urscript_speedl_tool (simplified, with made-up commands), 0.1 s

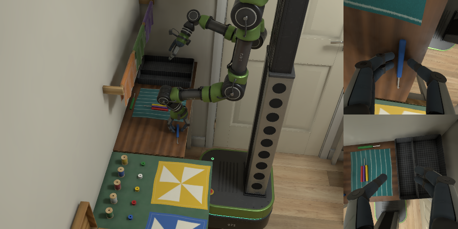R 1 1289 1908, -49 87 7, 13 0 99, 59, tips 0 -39 145, 12 37 147, -12 37 147. L 34 1488 1512, -4 100 0, 100 4 -3, 27, tips 0 23 145, 12 -22 146, -12 -22 147. Base. Camera 1506, 0 68 74, 100 0 0

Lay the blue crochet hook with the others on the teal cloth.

right: speedl(in_tool([0.000, 0.000, 0.000, 0.00, 0.00, 0.00]), a=5)
right: rq_move(136)
right: set_thumb([0.000, 0.000, 0.000])
right: set_index([0.000, 0.000, 0.000])
right: set_middle([0.000, 0.000, 0.000])
left: speedl(in_tool([0.000, 0.000, 0.000, 0.00, 0.00, 0.00]), a=5)
left: rq_move(204)
left: set_thumb([0.000, -0.014, 0.005])
left: set_index([0.000, 0.021, 0.005])
left: set_middle([0.000, 0.031, 0.000])
set_base([0.000, 0.000, 0.00])
